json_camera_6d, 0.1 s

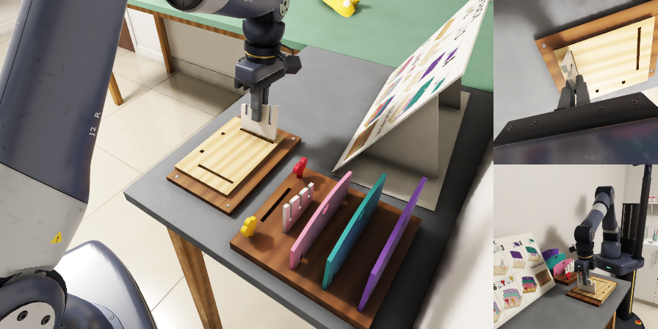R 25 -106 743, -3 79 61, -60 47 -64, 6. Camera 516, -6 -71 -70
{"arm": {"position": [0.025, -0.106, 0.743], "rotation": [0.799, 0.386, -0.462, -0.601, 0.474, -0.644], "gripper": 0.006}}

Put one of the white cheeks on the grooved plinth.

{"arm": {"position": [0.025, -0.104, 0.744], "rotation": [0.798, 0.386, -0.462, -0.602, 0.473, -0.644], "gripper": 0.000}}
